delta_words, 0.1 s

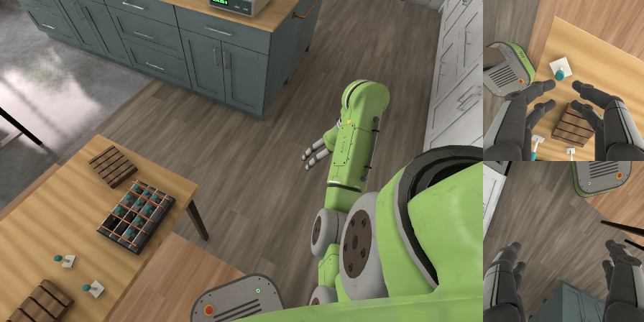R 277 621 399, 0 100 0, -99 0 -14, 126, tips 18 -74 147, 18 74 147, -18 74 147, -18 -74 147. L -575 745 -180, 1 100 1, -99 0 11, 25, tips 18 20 146, 18 -20 147, -18 -20 147, -18 20 146. Base. Camera 1594, 0 84 54, 100 0 0

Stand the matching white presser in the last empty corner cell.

R right 0 L left 2 down 4 near 7 tipaway 0 open 1t500500500i500500500m500500500r500500500 B500500500
